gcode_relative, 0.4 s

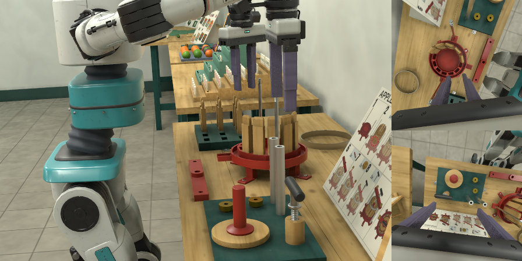R 450 -400 303, 0 0 -100, -1 100 0, 128. L 423 26 255, 1 0 -100, -90 -45 -1, 36. Base. Camera 229 -1552 554, 3 97 -26, 100 -4 -5

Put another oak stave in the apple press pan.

T2 G91 G1 X4.4 Y93.0 Z-6.9 A-0.1 B0.2 C-7.6 S35.8
